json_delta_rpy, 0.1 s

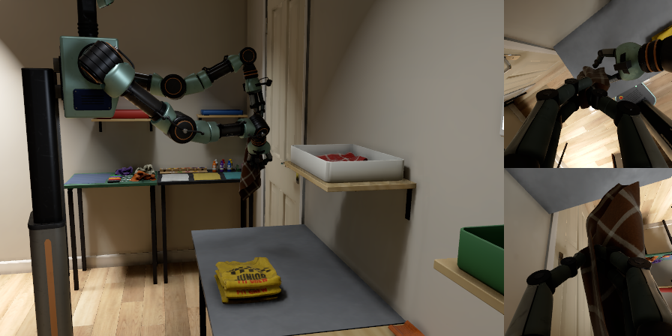R 702 32 1098, 31 62 -72, -89 45 0, 7, tips 0 -12 145, 12 13 146, -12 12 146. L 702 51 1302, 20 -6 -98, -73 -67 -10, 0, tips 0 1 144, 12 -3 146, -12 -2 146. Base. Camera -34 -1642 1413, 38 91 -18, 92 -38 1

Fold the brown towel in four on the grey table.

{"right": {"grip": 0.00, "thumb": {"thumb_x": 0.0, "thumb_y": 1.5, "thumb_z": 0.0}, "index": {"index_x": 0.0, "index_y": -1.1, "index_z": 0.0}, "middle": {"middle_x": 0.0, "middle_y": -1.4, "middle_z": 0.0}}}
